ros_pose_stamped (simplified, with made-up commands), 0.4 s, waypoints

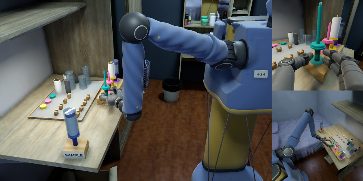R -47 -866 944, -89 -42 -18, -43 90 -1, 27, tips 0 -25 176, 15 25 178, -15 24 177. Base. Camera 1242 -715 1658, -88 2 -48, 3 100 -2
pose: {position: {x: -0.0471, y: -0.8656, z: 0.9441}, orientation: {x: 0.167, y: -0.751, z: 0.144, w: 0.623}}
gripper: {position: 0.0267}
thumb: {thumb_x: 0.0000, thumb_y: -0.0249, thumb_z: 0.1761}
index: {index_x: 0.0152, index_y: 0.0247, index_z: 0.1781}
middle: {middle_x: -0.0152, middle_y: 0.0238, middle_z: 0.1774}
base: {forward: 0.0000, left: 0.0000, turn_left: 0.000}

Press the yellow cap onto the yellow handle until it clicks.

pose: {position: {x: -0.0063, y: -0.8219, z: 1.0020}, orientation: {x: 0.125, y: -0.791, z: 0.166, w: 0.576}}
gripper: {position: 0.0444}
thumb: {thumb_x: 0.0000, thumb_y: -0.0343, thumb_z: 0.1760}
index: {index_x: 0.0152, index_y: 0.0331, index_z: 0.1780}
middle: {middle_x: -0.0152, middle_y: 0.0331, middle_z: 0.1784}
